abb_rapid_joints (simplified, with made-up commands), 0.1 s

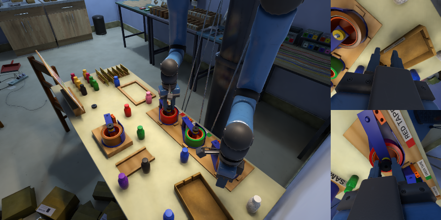R joints -42 -23 128 0 -106 158, 236 -76 82, 0 0 -100, -90 44 0, 28. L joints 26 -8 119 0 -110 94, 347 345 91, 0 0 -100, 87 50 0, 29. Torso joints 748. Base. Camera 701 482 694, -47 -59 -66, -78 62 0
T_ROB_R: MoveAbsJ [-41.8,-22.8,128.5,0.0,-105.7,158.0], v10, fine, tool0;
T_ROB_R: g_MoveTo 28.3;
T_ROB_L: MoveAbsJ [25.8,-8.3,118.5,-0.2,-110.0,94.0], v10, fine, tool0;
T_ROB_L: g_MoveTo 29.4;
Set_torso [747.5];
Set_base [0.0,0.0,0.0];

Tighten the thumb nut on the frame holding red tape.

T_ROB_R: MoveAbsJ [-41.8,-22.8,128.6,0.0,-105.9,167.8], v10, fine, tool0;
T_ROB_R: g_MoveTo 43.3;
